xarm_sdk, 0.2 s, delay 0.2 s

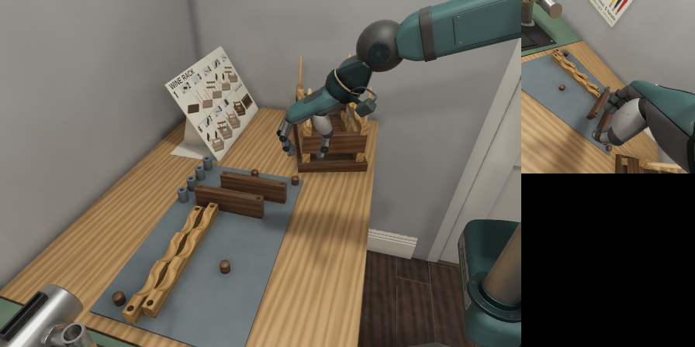R 60 539 1038, 6 -2 -100, -5 100 -2, 44, tips 15 17 124, 21 76 125, 4 76 125. Base. Camera -490 402 1403, 74 32 -60, 37 -93 -3
arm.set_servo_cartesian([59.6, 538.8, 1038.0, -178.8, 3.2, -176.8])
arm.set_gripper_position(388)
arm.move_thumb(15.4, 17.4, 124.2)
arm.move_index(20.8, 76.1, 124.9)
arm.move_middle(4.4, 76.4, 125.4)
base.move(0.0, 0.0, 0.0)

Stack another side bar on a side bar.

arm.set_servo_cartesian([83.0, 570.8, 1008.6, -176.0, -4.7, -191.6])
arm.set_gripper_position(389)
arm.move_thumb(15.6, 17.1, 124.2)
arm.move_index(20.7, 76.2, 124.9)
arm.move_middle(3.7, 75.9, 124.7)
base.move(-0.1, 0.0, 0.0)
